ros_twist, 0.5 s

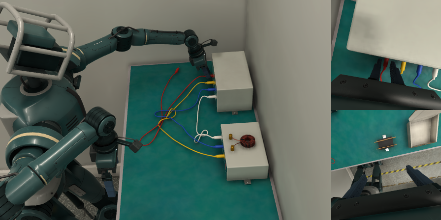R 281 -307 357, 0 0 -100, 0 -100 0, 110. L 611 534 54, 35 0 -94, -1 -100 -1, 24. Base. Camera 491 -1168 1344, -4 75 -66, 100 -1 -8

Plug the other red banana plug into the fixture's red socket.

right_twist: {linear: {x: 0.000, y: 0.000, z: 0.000}, angular: {x: 0.00, y: 0.00, z: 0.00}}
right_gripper: {position: 0.110}
left_twist: {linear: {x: -0.117, y: 0.078, z: 0.072}, angular: {x: -0.03, y: 0.08, z: 0.92}}
left_gripper: {position: 0.030}
cmd_vel: {linear: {x: 0.000, y: 0.000}, angular: {z: 0.000}}
